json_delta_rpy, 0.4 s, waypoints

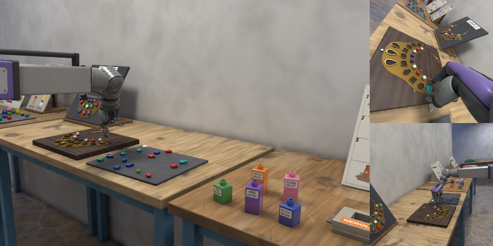R 785 8 67, 0 0 -100, 66 75 0, 0, tips 15 36 122, 15 65 123, 7 35 82, -8 31 74, -18 32 66. Base. Camera -114 -868 363, 84 51 -21, 52 -86 0

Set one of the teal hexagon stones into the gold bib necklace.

{"arm": {"position": {"x": 1.6, "y": 14.6, "z": -17.4}, "rotation": {"roll": 0.2, "pitch": -0.1, "yaw": 7.6}, "thumb": {"thumb_x": 0.2, "thumb_y": 3.4, "thumb_z": -0.9}, "index": {"index_x": 0.0, "index_y": -2.7, "index_z": 0.0}, "middle": {"middle_x": 0.0, "middle_y": -0.1, "middle_z": -0.2}, "ring": {"ring_x": -0.1, "ring_y": -0.1, "ring_z": -0.9}, "little": {"little_x": 0.5, "little_y": 0.3, "little_z": 1.0}}}
